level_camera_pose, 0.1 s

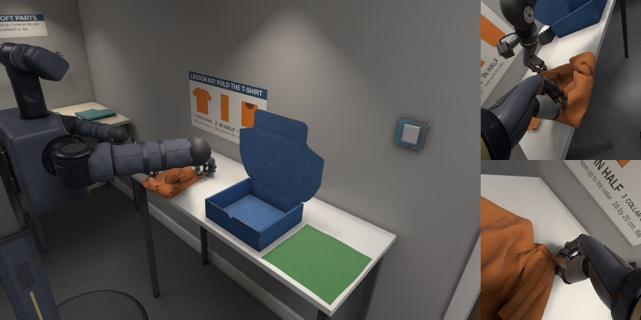R -162 716 1293, 1 100 2, 48 -3 88, 10, tips 16 38 122, 20 63 125, 4 65 125, -13 61 122, -28 63 110. L -379 686 1230, 10 100 0, -99 10 -2, 0, tips 18 -46 121, 23 -59 125, 4 -56 124, -12 -54 121, -28 -56 109. Base. Camera 1549, 1 44 90, 100 -1 0
R460679573501600502548497588010t500500500i500500500m500500500r500500500l500500500 L405671557510600500401510498000t500500500i500500500m500500500r500500500l500500500 B500500500

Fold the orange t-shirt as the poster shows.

R460681573501600502548498588026t499487503i501505501m500503501r500508500l500508500 L405672558510600500400510498000t502476486i496518493m500506497r500499500
